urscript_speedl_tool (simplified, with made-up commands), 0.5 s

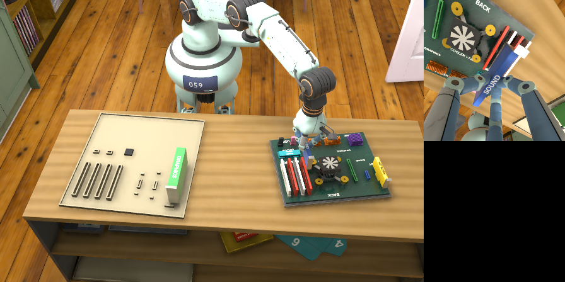R 251 1011 893, -1 100 0, -100 -1 -9, 5, tips 0 -15 145, 4 7 144, -6 7 143. Base. Camera 1176, -3 74 67, 100 4 0

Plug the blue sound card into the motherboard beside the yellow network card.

speedl(in_tool([0.000, 0.000, 0.000, 0.00, 0.00, 0.00]), a=5)
rq_move(165)
set_thumb([0.000, 0.000, 0.000])
set_index([0.000, 0.000, 0.000])
set_middle([0.000, 0.000, 0.000])
set_base([-0.002, 0.131, -0.004])
